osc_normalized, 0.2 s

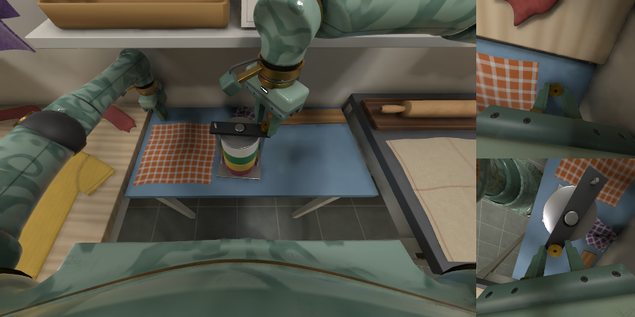R 409 -66 217, 1 0 -100, 81 59 1, 36. L 637 306 15, 0 0 -100, 100 -1 0, 24. Base. Camera 161 0 504, 48 0 -88, -1 -100 0

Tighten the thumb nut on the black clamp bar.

[-0.002, 0.000, 0.004, 0.002, 0.001, 0.549, 0.34, 0.000, 0.000, 0.000, 0.000, 0.000, 0.000, 0.74, 0.000, 0.000, 0.000]
